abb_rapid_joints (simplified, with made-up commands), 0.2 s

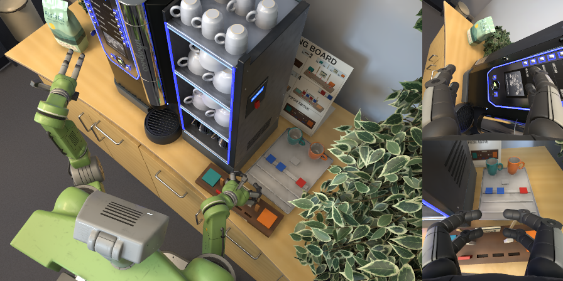R joints -25 -39 62 112 118 110 -99, 483 -137 139, 76 -15 -64, -21 -98 -2, 33, tips 18 -24 131, 18 25 130, -18 25 130, -18 -25 131. L joints 49 15 74 88 134 148 -91, 442 524 441, 74 50 -44, 60 -20 78, 126, tips 18 74 147, 18 -74 147, -18 -74 147, -18 74 147. Torso joints 645. Base. Camera -19 -275 1493, 39 23 -89, 47 -88 -2
T_ROB_R: MoveAbsJ [-24.6,-39.4,62.2,112.0,117.8,109.7,-99.2], v10, fine, tool0;
T_ROB_R: g_MoveTo 32.8;
T_ROB_R: Set_thumb [18.1,-24.2,130.8];
T_ROB_R: Set_index [18.4,24.6,130.4];
T_ROB_R: Set_middle [-18.4,24.9,130.3];
T_ROB_R: Set_ring [-18.4,-24.6,130.5];
T_ROB_L: MoveAbsJ [48.9,14.7,73.8,88.2,134.1,148.4,-91.4], v10, fine, tool0;
T_ROB_L: g_MoveTo 126.1;
T_ROB_L: Set_thumb [18.4,74.0,146.6];
T_ROB_L: Set_index [18.4,-74.1,146.5];
T_ROB_L: Set_middle [-18.4,-74.1,146.5];
T_ROB_L: Set_ring [-18.4,74.1,146.5];
Set_torso [644.7];
Set_base [0.0,0.0,0.0];

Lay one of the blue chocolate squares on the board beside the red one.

T_ROB_R: MoveAbsJ [-17.2,-29.5,67.6,95.9,121.3,118.2,-107.7], v400, fine, tool0;
T_ROB_R: g_MoveTo 32.9;
T_ROB_R: Set_thumb [18.1,-24.1,130.8];
T_ROB_R: Set_index [18.4,24.4,130.4];
T_ROB_R: Set_middle [-18.4,24.5,130.5];
T_ROB_R: Set_ring [-18.4,-24.1,130.6];
T_ROB_L: MoveAbsJ [48.8,14.7,73.8,88.2,134.0,148.4,-91.4], v10, fine, tool0;
Set_base [0.1,-0.1,0.0];
